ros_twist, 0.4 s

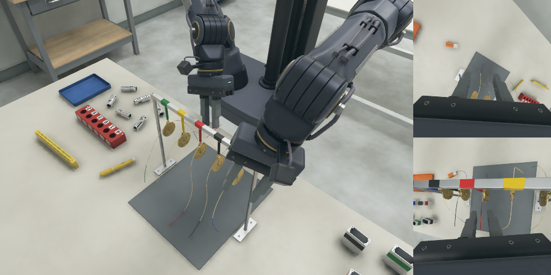R 418 94 1119, 35 34 -88, 16 -94 -30, 20. L 577 311 1204, 25 -21 -94, 42 -85 30, 42. Base. Camera 845 476 1654, -51 -47 -72, -68 73 0

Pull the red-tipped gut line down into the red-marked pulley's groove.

right_twist: {linear: {x: 0.019, y: 0.018, z: -0.045}, angular: {x: 0.00, y: 0.00, z: 0.00}}
right_gripper: {position: 0.020}
left_twist: {linear: {x: 0.000, y: 0.000, z: 0.000}, angular: {x: 0.00, y: 0.00, z: 0.00}}
left_gripper: {position: 0.042}
cmd_vel: {linear: {x: 0.000, y: 0.000}, angular: {z: 0.000}}
